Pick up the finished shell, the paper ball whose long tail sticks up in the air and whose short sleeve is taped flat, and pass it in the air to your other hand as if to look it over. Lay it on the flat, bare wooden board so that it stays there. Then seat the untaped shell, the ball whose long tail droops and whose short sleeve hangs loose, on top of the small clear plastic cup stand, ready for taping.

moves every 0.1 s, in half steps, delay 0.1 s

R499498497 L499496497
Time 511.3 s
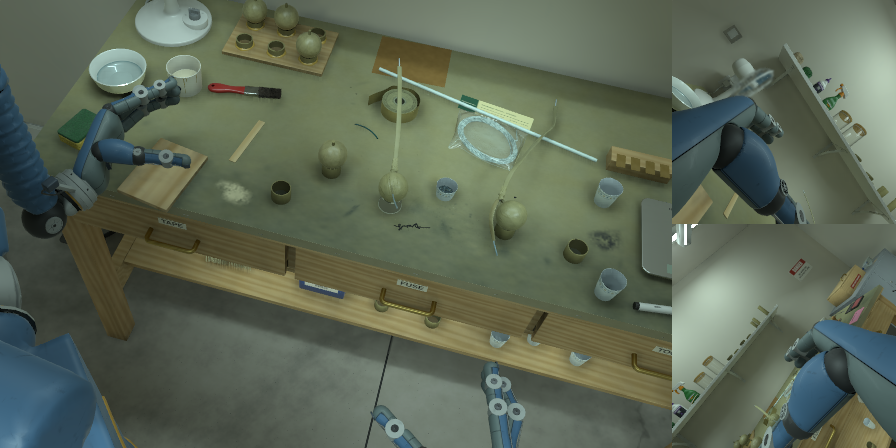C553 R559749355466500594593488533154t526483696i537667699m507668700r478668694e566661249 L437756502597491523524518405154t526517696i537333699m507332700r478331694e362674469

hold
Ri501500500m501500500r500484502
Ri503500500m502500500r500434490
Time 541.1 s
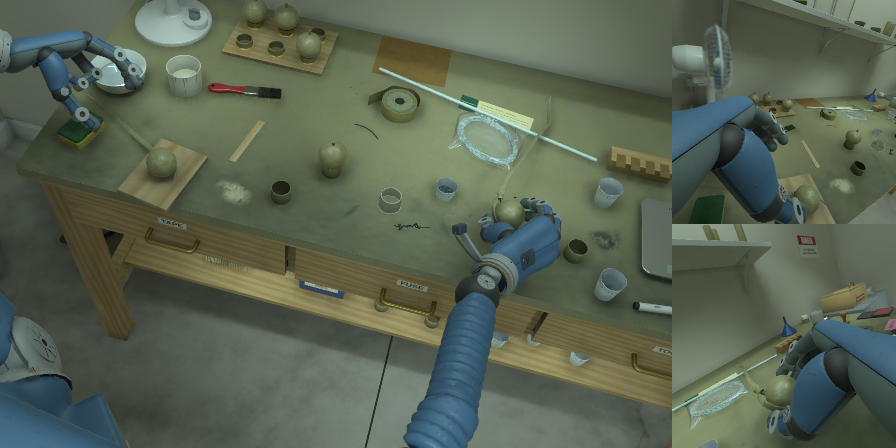C553 R618793479501556583595475516060t526528698i542614700m511614699r482566594e543745318 L401761522562574474455507411110t526493698i542358700m511357700r482436606e331673413

Rr499502498
hold
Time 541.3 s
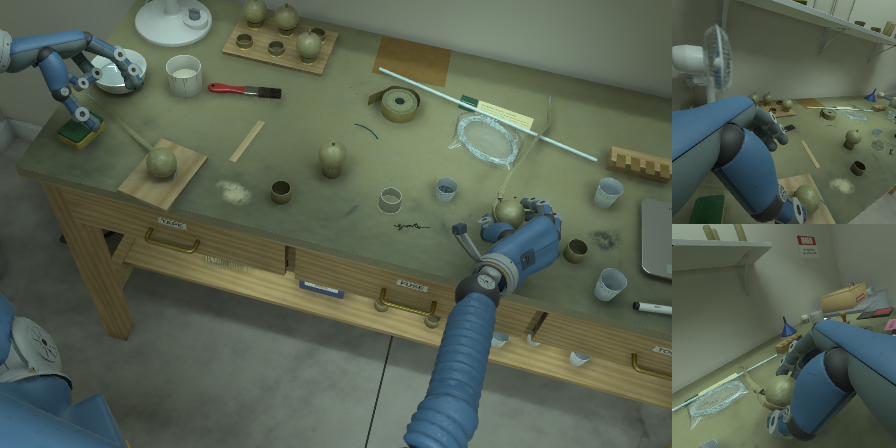C553 R618793479501556583595475516060t526528698i542614700m511614699r482567592e543745318 L401761522562574474455507411110t526493698i542358700m511357700r482436606e331673413

hold
hold
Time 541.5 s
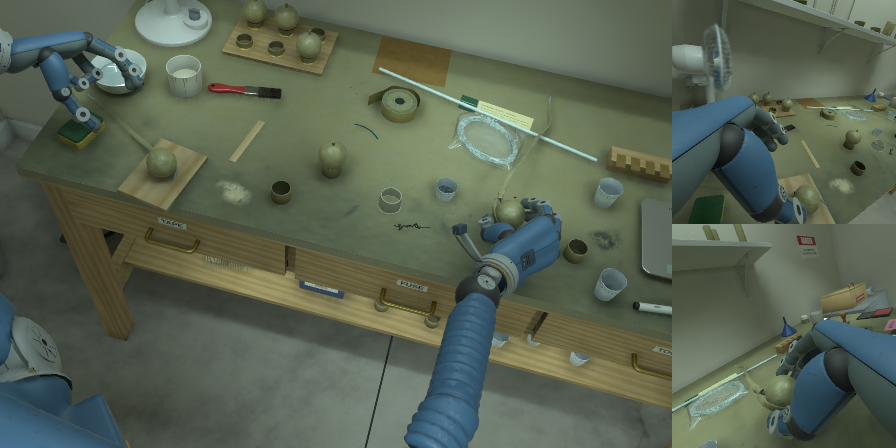C553 R618793479501556583595475516060t526528698i542614700m511614699r481568591e543745318 L401761522562574474455507411110t526493698i542358700m511357700r482436606e331673413

R494476490
R494454490
R486426491
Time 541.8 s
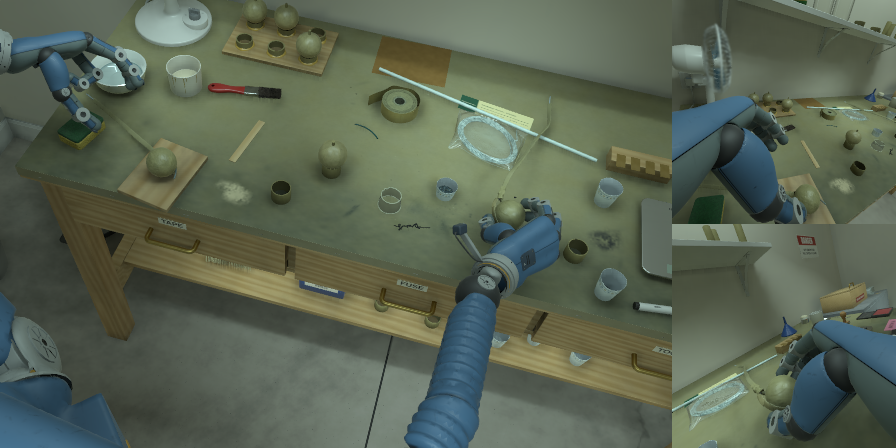C553 R618793479501556583595475516060t526528698i542614700m511614699r481568591e543744318 L401761522562574474455507411110t526493698i542358700m511357700r482436606e331673413

R474412494501500498500
R440414505503500499500
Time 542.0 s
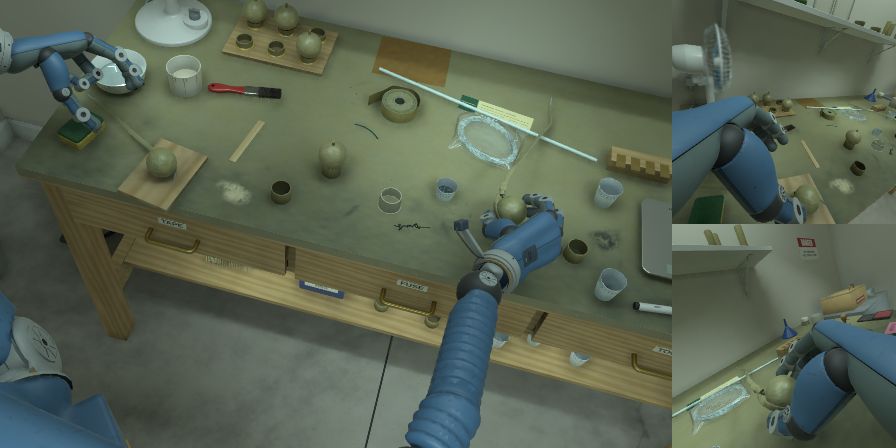C553 R618788479501556583595475516060t526528698i542614700m511614699r481568591e543741317 L401761522562574474455507411110t526493698i542358700m511357700r482436606e331673413

R409428514504500497500
R380452525504500497500
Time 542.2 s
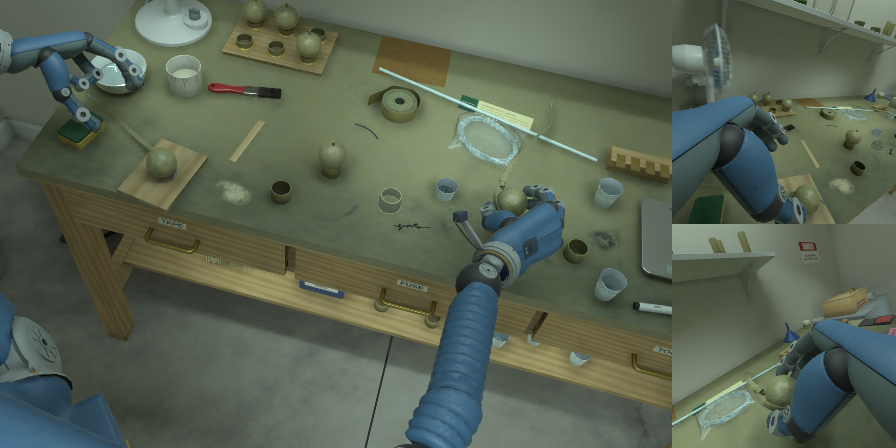C553 R616781479502555583595474515060t526528698i542614700m511614699r481568591e543736316 L401761522562574474455507411110t526493698i542358700m511357700r482436606e331673413

R364474530505500498500
R356490533505500498500
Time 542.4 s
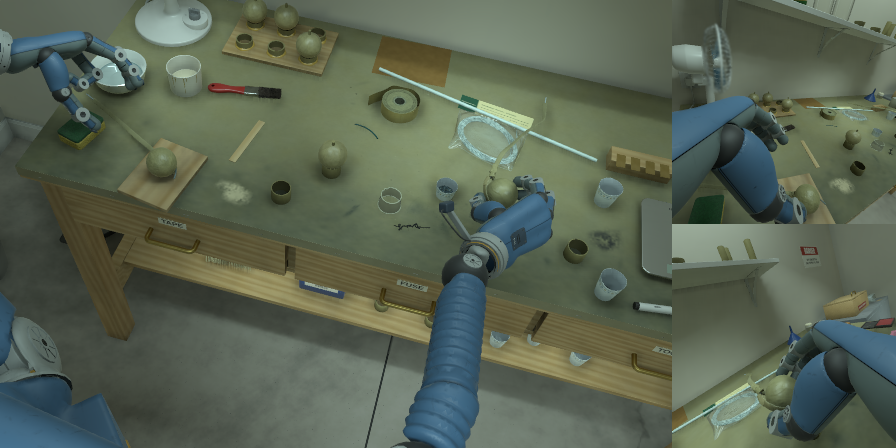C553 R608776481503554584595473515060t526528698i542614700m511614699r481568591e542731316 L401761522562574474455507411110t526493698i542358700m511357700r482436606e331673414

R353498534505498498500e470500530
R350500535505498498500
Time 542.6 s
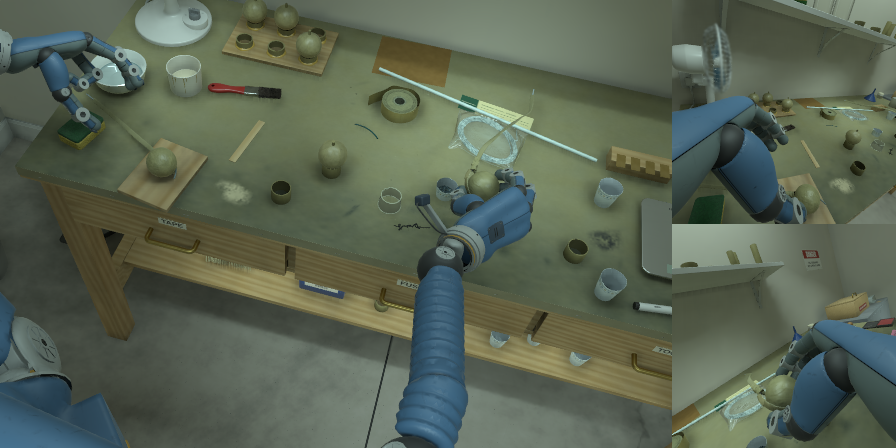C553 R597775484504553585595472513060t526528698i542614700m511614699r481568591e541728316 L401761522562574474455507411110t526493698i542358700m511357700r482436606e331673414

R350500535505496498500
R350502535505496498500
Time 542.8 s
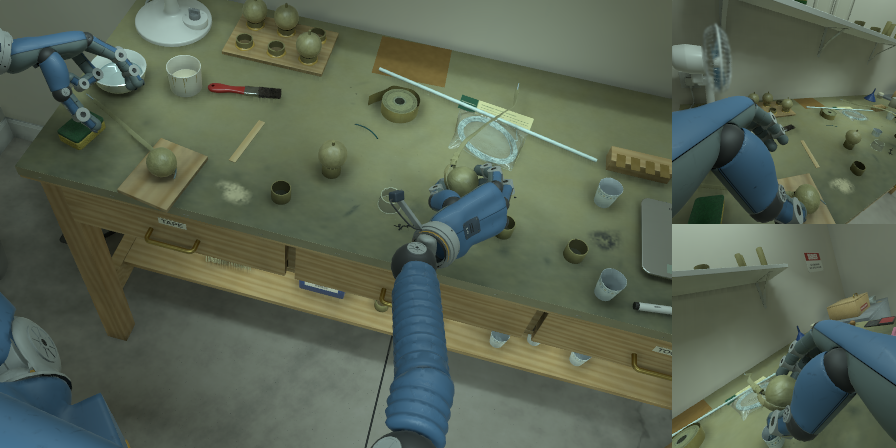C553 R586775487504552585595471513060t526528698i542614700m511614699r481568591e539727318 L401761522562574474455507411110t526493698i542358700m511357700r482436606e331673414

R355506535505496498500
R367526532504498500500
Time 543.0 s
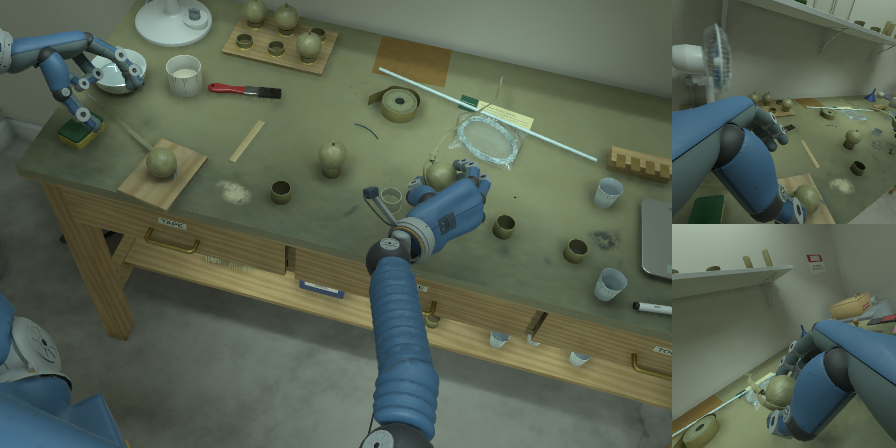C553 R575775489505551586595470513060t526528698i542614700m511614699r481568591e536726320 L401761522562574474455507411110t526493698i542358700m511357700r482436606e332673413

R388546526504498500500
R423564518
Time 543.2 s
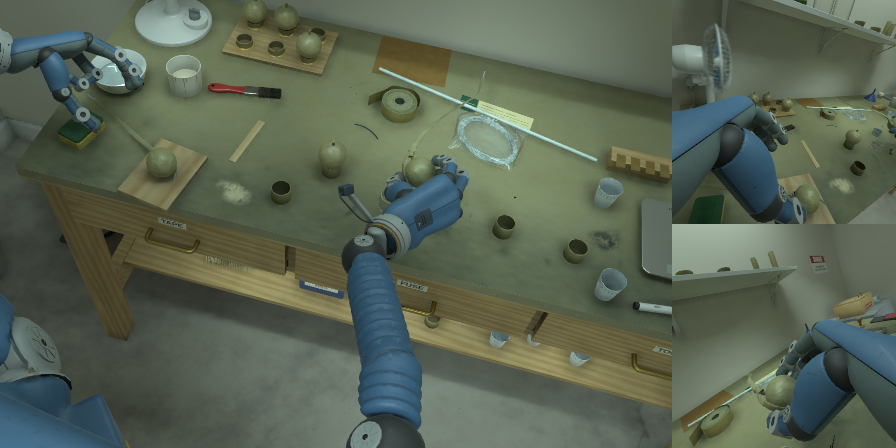C553 R564776492504550587594469513060t526528698i542614700m511614699r481568591e532726323 L401761522562574474455507411110t526493698i542358700m511357700r482436606e332673413

R454570509
R479558503
